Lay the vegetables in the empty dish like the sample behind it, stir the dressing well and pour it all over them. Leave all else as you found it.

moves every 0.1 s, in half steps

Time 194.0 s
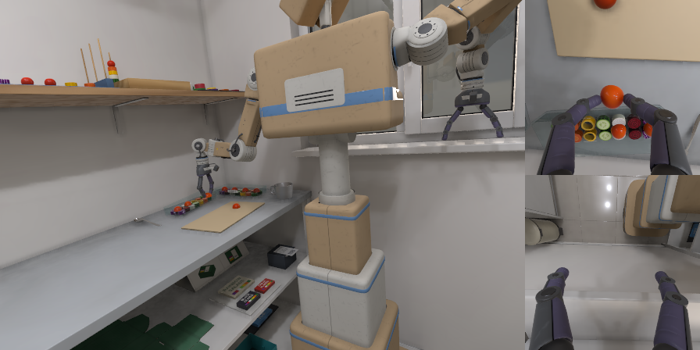C510 R673528483500600500419500559126t500426646i500574647e682421443 L422574577499600500461500408031t500524646i500476647e475523542

L432490587502498504500
L432490587501498506500
L433490580
L445490567504498505500
L461492546
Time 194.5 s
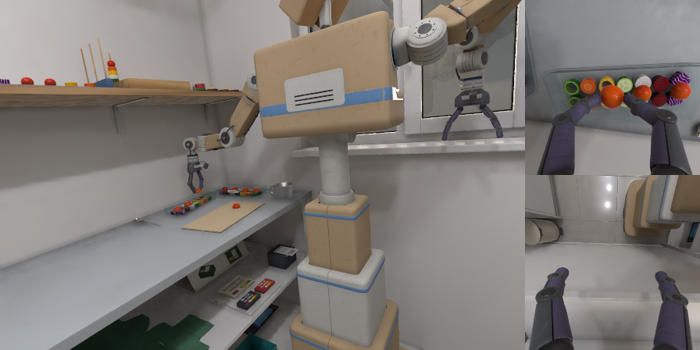C510 R672528483500600500419500559126t500426646i500574647e682421443 L405572599497600501462500407031t500524646i500476647e464508565

L479494524
L493496507
hold
hold
hold
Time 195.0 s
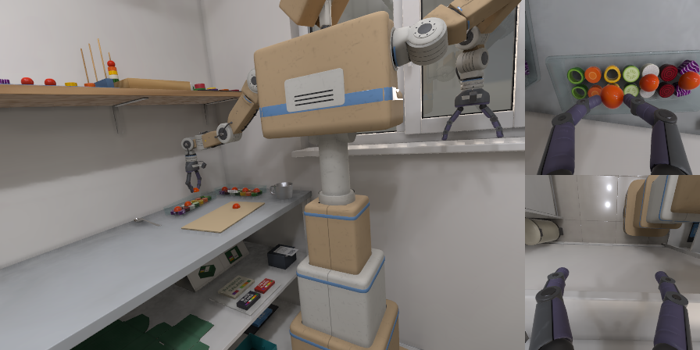C510 R672528483500600500419500559126t500426646i500574647e682421443 L402571602495600502462500407031t500524646i500476647e461504568

hold
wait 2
L502496497
hold
L501496496
hold
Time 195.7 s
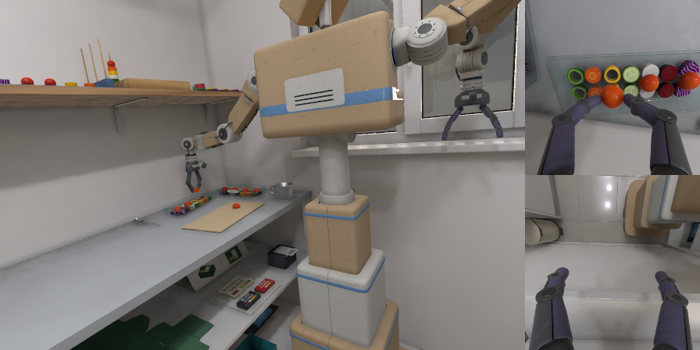C510 R672528483500600500419500559126t500426646i500574647e682421443 L402571602495600502462500407031t500524646i500476647e462504568

L499498497
L499508497
L498520499
L498538499
L498548499
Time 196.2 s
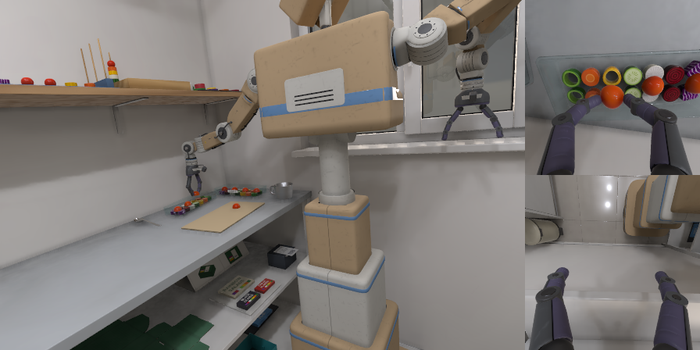C510 R672528483500600500419500559126t500426646i500574647e682421443 L402578602495600502462500407031t500524646i500476647e461503569

L499546497
L498530499
L501514498
hold
hold
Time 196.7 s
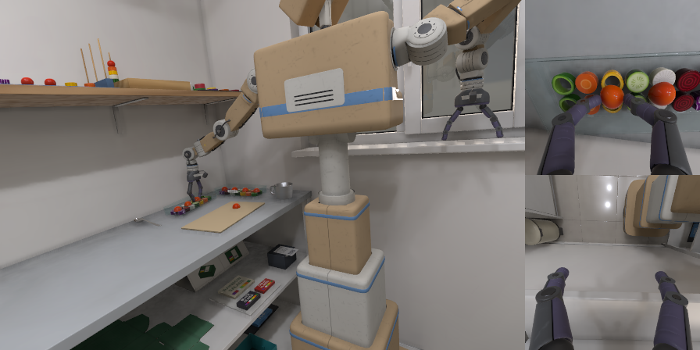C510 R672528483500600500419500559126t500426646i500574647e682421443 L402584602495600502462500407031t500524646i500476647e458499570

hold
Lt500499500i500503499
Lt500501500i500501500
L499496497t500502500i500498500
Lt500503500i500496500
